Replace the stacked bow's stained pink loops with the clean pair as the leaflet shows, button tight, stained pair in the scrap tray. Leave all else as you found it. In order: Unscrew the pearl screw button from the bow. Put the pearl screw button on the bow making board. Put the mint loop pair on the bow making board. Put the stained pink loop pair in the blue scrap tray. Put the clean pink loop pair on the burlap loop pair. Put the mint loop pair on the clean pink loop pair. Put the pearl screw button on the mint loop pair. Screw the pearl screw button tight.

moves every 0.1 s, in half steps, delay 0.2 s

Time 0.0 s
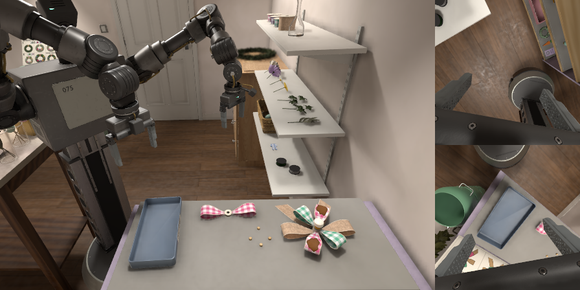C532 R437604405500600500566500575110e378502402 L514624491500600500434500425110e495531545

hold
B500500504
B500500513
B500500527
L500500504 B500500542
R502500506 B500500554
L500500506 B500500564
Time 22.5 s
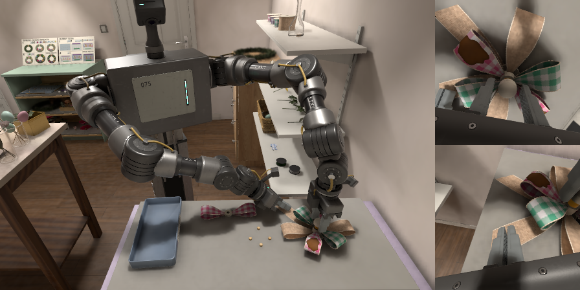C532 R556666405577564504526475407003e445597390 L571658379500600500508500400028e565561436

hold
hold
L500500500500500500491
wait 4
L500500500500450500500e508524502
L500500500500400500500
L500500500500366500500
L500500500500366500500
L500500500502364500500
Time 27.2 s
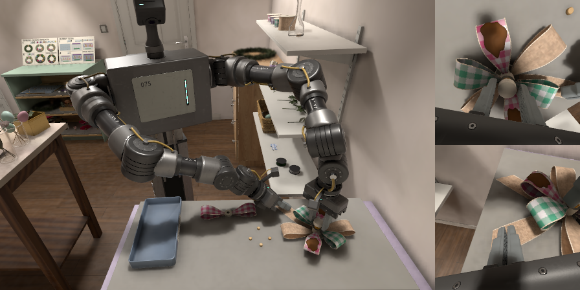C532 R556666405577564504526475407003e445597390 L571658380500600500465500594035e566564437

L500500500500634502500e502502502
L502500500500634500500e502500502
L502500500500634500500
L500500500500634500500e500498500
L500500500500636500500e500500500
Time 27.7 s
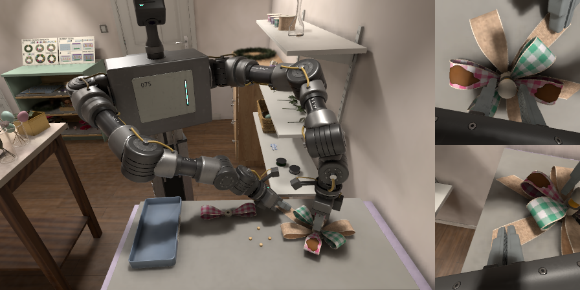C532 R556666405577564504526475407003e445597390 L571657379500600500568500573035e567564437

L500500498500634502500e504508502
L500502498500634502500e500500500
L500502500500634500500e498502498
L500500500500636500500e500500500
L500500500500634500500e502500502
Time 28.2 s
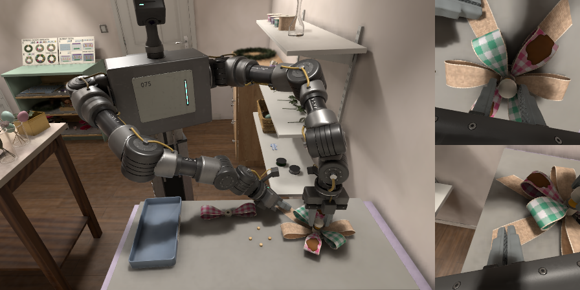C532 R556666405577564504526475407003e445597390 L571658379500600500596500471035e566564437

L502500500500634502500
L500502500500626500487
L500498498500586500500
L500500500
L502500500500508502492
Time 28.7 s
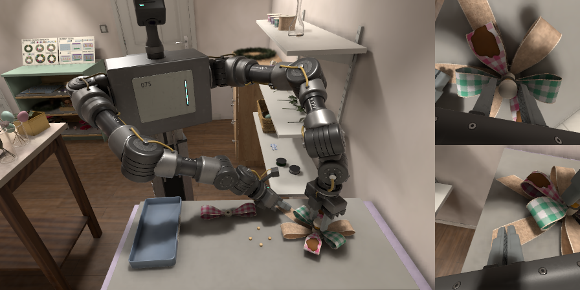C532 R556666405577564504526475407003e445597390 L571657379500600500519500402029e565562436

hold
hold
L500500500500490500500
L500500500500450500500
L500500500500404500500
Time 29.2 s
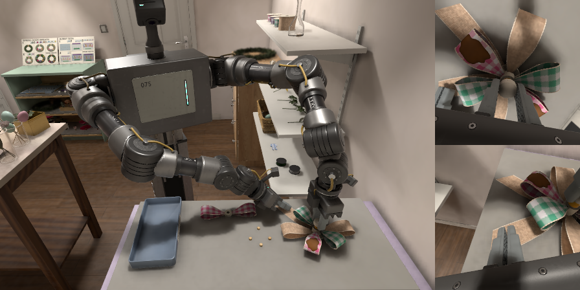C532 R556666405577564504526475407003e445597390 L571658379500600500510500401026e566562436

L500500500502374500500
L500500500502366500500
L500500500500366500500
L500500500500366500500
L500500500500366500500e504514502
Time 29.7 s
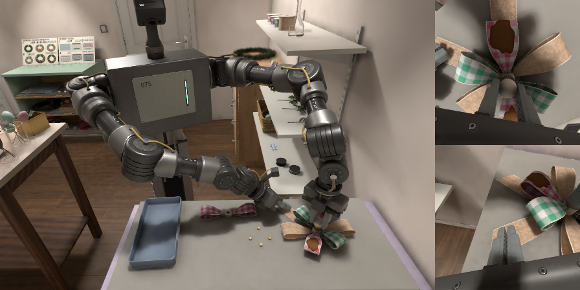C532 R556666405577564504526475407003e445597390 L571657379500600500582500443026e568567437

L500500500502366500500e500502498
L500500500502366500500e500496498
L500500500502366500500e500500498
L500500500500368500500e498500500
L500500500500366500500e498502500
